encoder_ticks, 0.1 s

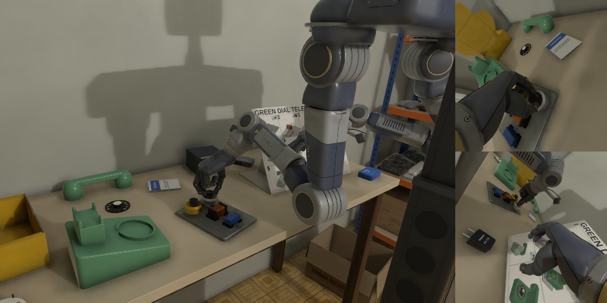R joints -51 -26 31 124 45 -54 -52, 331 -41 113, 30 20 -93, 36 88 30, 63, tips 14 7 125, 24 85 125, 6 86 126, -9 40 66, -21 39 59. L joints 0 -1 -7 106 -35 -93 67, 400 274 53, -1 0 -100, -41 -91 0, 19, tips 15 -31 124, 23 -64 125, 6 -66 125, -10 -40 66, -22 -39 59. Torso joints 641. Base. Camera -301 748 489, 75 -57 -34, -59 -81 5
1464,1749,2399,3458,2562,1439,1455,63,14,7,125,24,85,125,6,86,126,-9,40,66,-21,39,59,2044,2042,1968,3253,1646,992,2810,19,15,-31,124,23,-64,125,6,-66,125,-10,-40,66,-22,-39,59,641,0,0,2048

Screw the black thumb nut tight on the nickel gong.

1464,1750,2399,3458,2562,1438,1455,63,15,7,125,24,86,125,6,86,126,-10,40,66,-21,40,60,2078,1957,2018,3324,1766,1179,2523,2,16,-41,121,23,-61,124,6,-60,123,-10,-40,63,-21,-40,56,641,0,0,2048
